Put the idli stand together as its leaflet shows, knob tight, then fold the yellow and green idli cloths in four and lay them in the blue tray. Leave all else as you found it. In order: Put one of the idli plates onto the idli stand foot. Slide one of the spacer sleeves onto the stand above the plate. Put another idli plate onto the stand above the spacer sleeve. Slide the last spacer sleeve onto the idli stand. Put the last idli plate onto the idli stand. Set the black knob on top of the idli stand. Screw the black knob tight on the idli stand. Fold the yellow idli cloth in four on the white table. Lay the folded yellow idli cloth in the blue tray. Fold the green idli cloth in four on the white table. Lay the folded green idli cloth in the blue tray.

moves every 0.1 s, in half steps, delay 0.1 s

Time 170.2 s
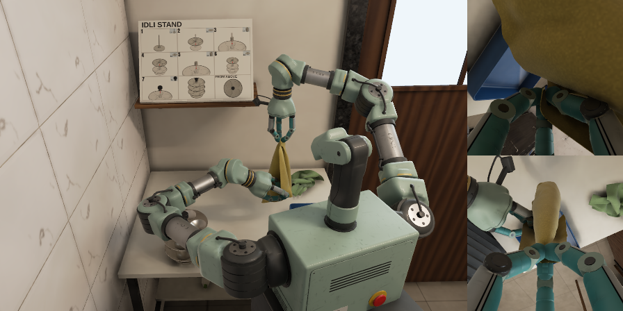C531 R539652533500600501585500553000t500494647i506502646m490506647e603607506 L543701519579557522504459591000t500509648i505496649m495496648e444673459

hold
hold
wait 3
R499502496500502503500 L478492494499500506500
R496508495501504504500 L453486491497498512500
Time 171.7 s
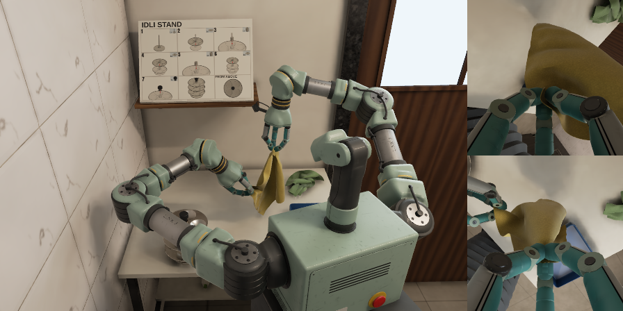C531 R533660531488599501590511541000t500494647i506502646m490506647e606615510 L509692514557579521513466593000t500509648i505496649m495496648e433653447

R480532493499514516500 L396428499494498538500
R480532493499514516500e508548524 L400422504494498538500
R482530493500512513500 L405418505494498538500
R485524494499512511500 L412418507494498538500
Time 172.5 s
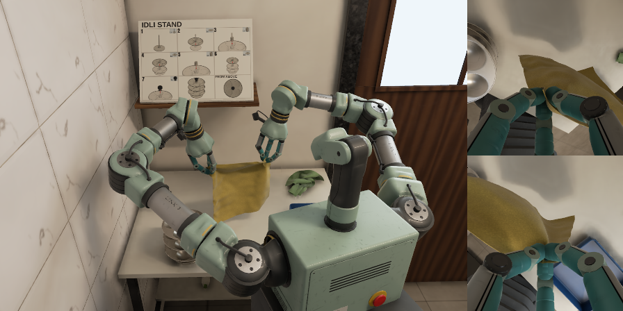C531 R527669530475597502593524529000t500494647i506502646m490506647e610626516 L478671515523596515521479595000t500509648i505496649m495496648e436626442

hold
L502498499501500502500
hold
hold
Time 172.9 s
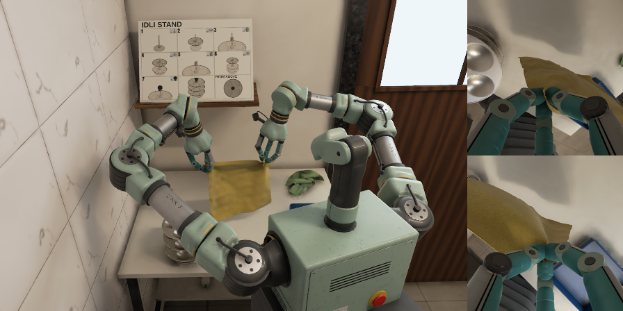C531 R526670530474596502593525528000t500494647i506502646m490506647e610627516 L477670516521597515521480596000t500509648i505496649m495496648e437624442

hold
hold
hold
R503498498
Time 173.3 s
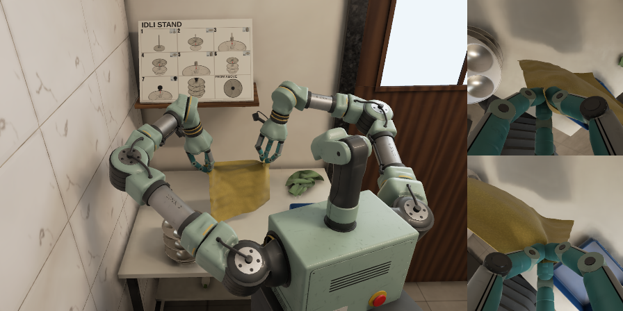C531 R526670530474596502593525528000t500494647i506502646m490506647e610627516 L477670516521597516522480596000t500509648i505496649m495496648e437624442

hold
hold
hold
hold
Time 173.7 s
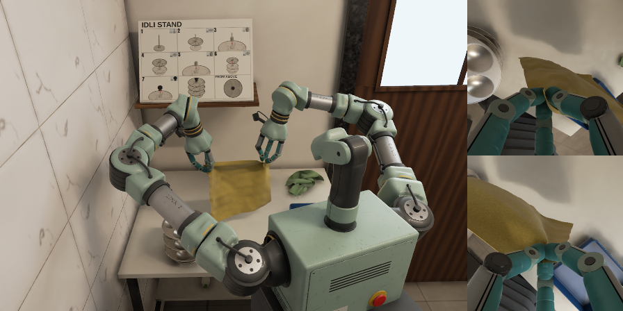C531 R527670530474596502593525528000t500494647i506502646m490506647e610627516 L477670516521597516522480596000t500509648i505496649m495496648e437624442

hold
hold
hold
hold
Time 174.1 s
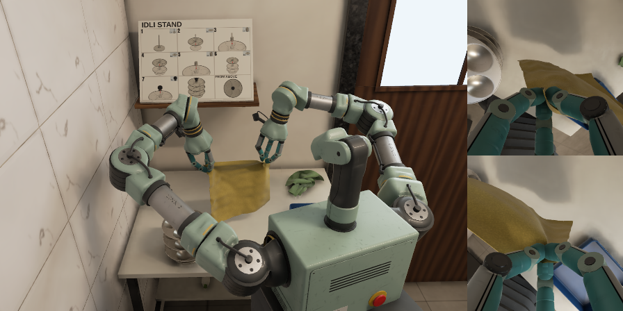C531 R527670530474596502593525528000t500494647i506502646m490506647e610627516 L477670516521597516522480596000t500509648i505496649m495496648e437624442

R499516511502500499500 L497516512
R493534528 L492534526
R490556543 L487556543
R487566553 L484566552
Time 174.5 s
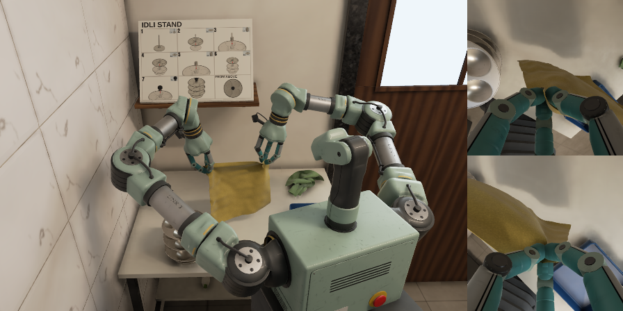C531 R526673533474597502593524528000t500494647i506502646m490506647e609628516 L476673518521597515522480596000t500509648i505496649m495496648e437625444

R485570557503500500500 L484570558503500500500
R485572559507500502500 L485572559504500502500
R483572563514500502500 L482572562508498504500
R483572566521502504500 L481572567512498506500
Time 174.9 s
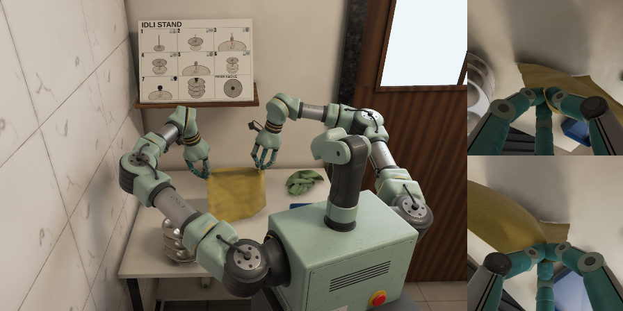C531 R523685543474596504593524528000t500494647i506502646m490506647e606635519 L473685528521597516522479595000t500509648i505496649m495496648e439632450

R481572570526502505500 L479572571516498508500
R479572571529504505500 L480572573519498511500
R480572573531504504500 L479570574519498511500
R479570574531504504500 L480570573519496511500
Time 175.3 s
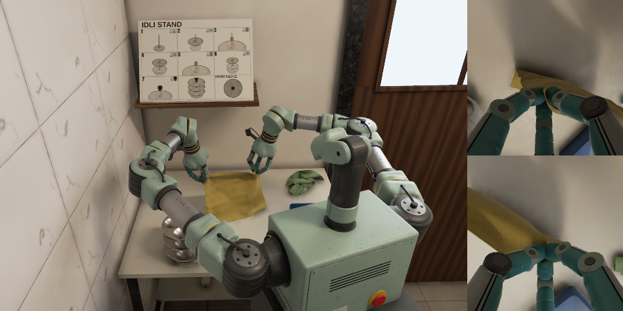C531 R519697555472594517593522530000t500494647i506502646m490506648e603643520 L469697540516596524522473594000t500509648i505496649m495496648e443640456

R480572573532504506500 L479570574520496510500
R480572573532504506500 L482570575520496510500
R480572573532504506500 L479570574520498510500
R479568571531504504500 L482568572519498511500
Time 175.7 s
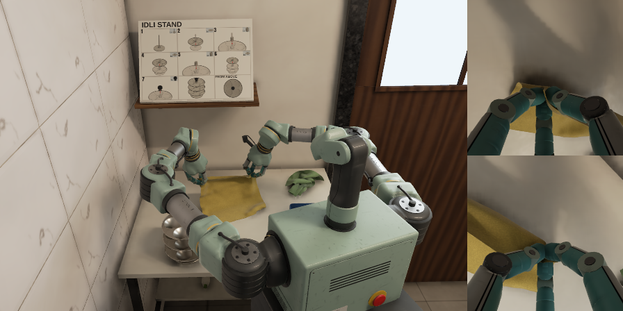C531 R516710568470589534593519532000t500494647i506502646m490506648e599652521 L466710554510593534522464591000t500509648i505496649m495496648e448649463

R483560563528504504500 L482560562517498509500
R485548549522504503500 L488548550513498507500
R493528530515502503500 L492528529509498506500
L497512512
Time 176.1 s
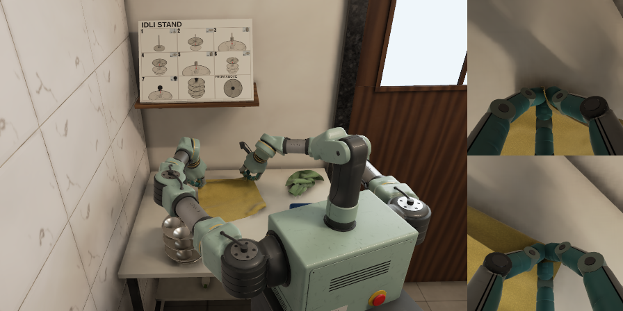C531 R512720580470582548593516532000t500494647i506502646m490506648e593662520 L462720565505590542523458588000t500509648i505496649m495496648e456659469

hold
hold
hold
R502498499
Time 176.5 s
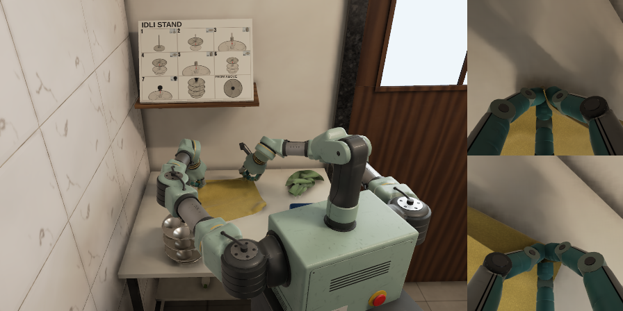C531 R512721580469582549593516533000t500494647i506502646m490506648e594662520 L462721566504590543523457587000t500509648i505496649m495496648e456659470

hold
hold
L504494495
hold
hold
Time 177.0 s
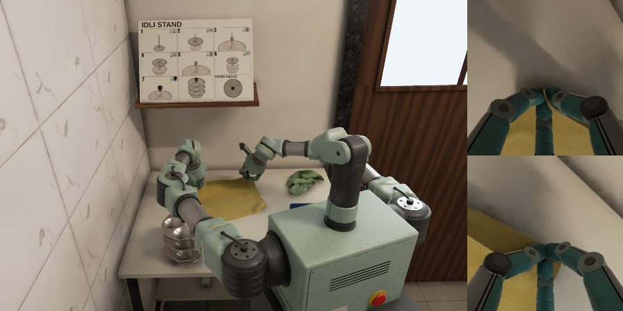C531 R512721580469582549593516533000t500494647i506502646m490506648e593663520 L462721566504590543523457587000t500509648i505496649m495496648e456659470

hold
hold
R509478478493500498500 L506478475496500498500
R514460456485498497500 L512458456491502494500
R522436433476498495500 L518436431487502493500
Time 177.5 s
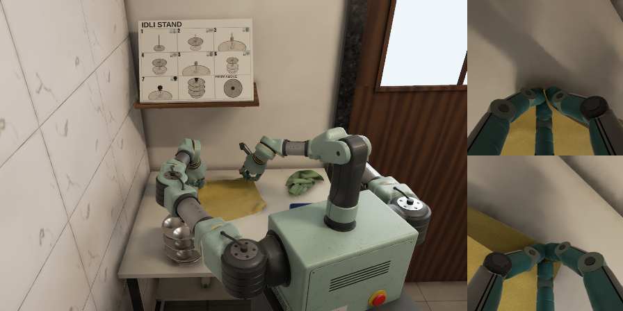C531 R512720579469583547593516532000t500494647i506502646m490506648e594662520 L463720565505590542523458588000t500509648i505496649m495496648e456659469

R524428419469496496500 L521426419483502491500
R527420414466496496500 L524420413481502489500
R526420412465494494500 L524416413480502487500
R529420413465496494500 L526418412479504489500
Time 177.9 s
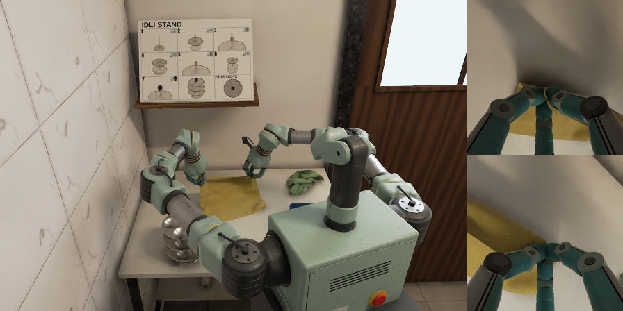C531 R516708566470590533593519531000t500494647i506502646m490506648e599653521 L466708552510593534522464591000t500509648i505496649m495496648e448650463

R528422411465496494500 L526416412479504489500
R528420411466496496500 L526418412479504489500
R528422411466496496500 L526416412481504489500
R528426408472496496500 L526420409483502491500
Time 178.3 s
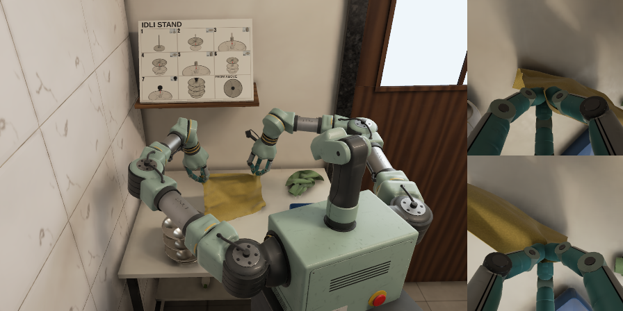C531 R520696551472595515593522530000t500494647i506502646m490506648e603643520 L470695538517596523521473594000t500509648i505496649m495496648e442640456

R528430405478496497500 L526422409487502493500
R528438405 L526428409
R528444408 L526432415493502498500
R526454419496500498500 L524442423
